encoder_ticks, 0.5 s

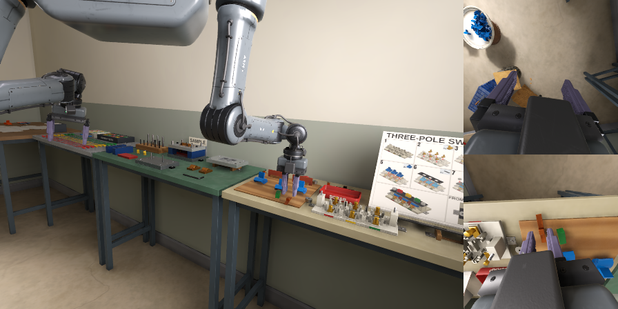R joints -8 -9 35 101 64 -87 107, 233 -453 38, 1 0 -100, 46 89 0, 26. L joints -23 15 3 129 14 -101 12, 314 358 177, 10 20 -97, 38 -91 -15, 94. Torso joints 608. Base. Camera -573 -210 334, 98 -4 -21, -3 -100 5
1955,1943,2449,3198,2775,1058,3266,26,1782,2216,2081,3515,2204,903,2190,94,608,0,0,2048

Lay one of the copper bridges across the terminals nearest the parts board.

2001,1905,2514,3156,2734,1114,3242,26,1782,2215,2082,3515,2204,903,2190,94,608,0,0,2048
